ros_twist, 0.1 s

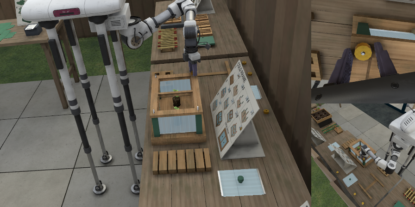R 569 -230 189, 1 -1 -100, 34 -94 1, 37. Base. Camera 519 -1766 1058, -9 82 -56, 99 3 -11

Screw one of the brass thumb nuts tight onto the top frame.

twist: {linear: {x: 0.000, y: 0.000, z: 0.000}, angular: {x: 0.01, y: 0.03, z: 0.02}}
gripper: {position: 0.037}
cmd_vel: {linear: {x: 0.000, y: 0.000}, angular: {z: 0.00}}
